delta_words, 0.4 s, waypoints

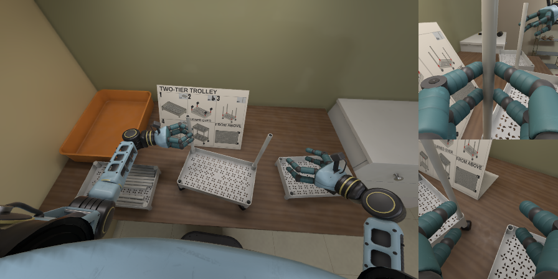R 308 505 256, -39 50 77, 89 -1 45, 70, tips 19 -43 131, 19 43 131, -19 43 131, -19 -43 131. L -79 539 387, 99 1 11, 11 -1 -99, 7, tips 19 12 130, 19 -11 131, -19 -12 131, -19 12 130. Base. Head 8 56. Camera 750, 0 83 56, 100 0 0

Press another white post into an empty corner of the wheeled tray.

R away 1 tipaway 0 close 1t500500500i500500500m500500500r500500500 L down 1 tipaway 0 close 7t500478488i500533478m500533478r500467478
